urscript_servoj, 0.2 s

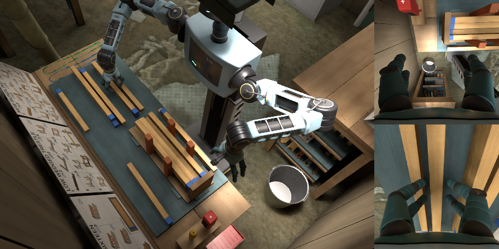R joints 75 81 -104 111 77 -65 33, 379 -377 74, 0 0 -100, 100 0 0, 38, tips 19 -27 131, 19 27 131, -19 27 131, -19 -27 131. L joints 27 115 -10 123 -62 93 -68, 332 380 372, 0 0 -100, -5 -100 0, 112, tips 19 66 131, 19 -66 131, -19 -66 131, -19 66 131. Torso joints 805. Base. Camera 764 591 1414, -35 -35 -87, -77 64 5
servoj([1.3169, 1.4206, -1.8100, 1.9430, 1.3406, -1.1299, 0.5836]) # right
rq_move(168) # right
set_thumb([0.019, -0.027, 0.131]) # right
set_index([0.019, 0.027, 0.131]) # right
set_middle([-0.019, 0.027, 0.131]) # right
set_ring([-0.019, -0.027, 0.131]) # right
servoj([0.4727, 1.9988, -0.1795, 2.1420, -1.0776, 1.6250, -1.1791]) # left
rq_move(0) # left
set_thumb([0.019, 0.066, 0.131]) # left
set_index([0.019, -0.066, 0.131]) # left
set_middle([-0.019, -0.066, 0.131]) # left
set_ring([-0.019, 0.066, 0.131]) # left
set_torso([0.805])
set_base([0.000, 0.000, 0.0000])

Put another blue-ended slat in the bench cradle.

servoj([1.3163, 1.4204, -1.8100, 1.9428, 1.3395, -1.1284, 0.5842]) # right
rq_move(181) # right
set_thumb([0.019, -0.022, 0.131]) # right
set_index([0.019, 0.022, 0.131]) # right
set_middle([-0.019, 0.022, 0.131]) # right
set_ring([-0.019, -0.022, 0.131]) # right
